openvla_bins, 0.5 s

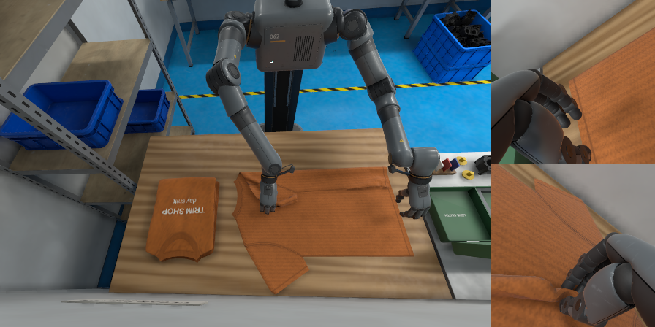R 107 184 958, 6 56 83, -16 82 -55, 6, tips 17 36 124, 24 58 125, 6 58 124, -14 58 121. L 604 167 858, 7 48 88, -14 -87 48, 33, tips 16 -22 124, 26 -72 125, 6 -72 125, -15 -72 121. Base. Camera 957, -8 -48 -87

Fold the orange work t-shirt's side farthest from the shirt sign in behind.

127 136 124 145 130 125 75 128 118 127 129 135 127 128 135 128 127 135 128 128 128 128 128 128 128 88 128 128 128 128 128 128 128 128 128 128 128 128 128 128 128
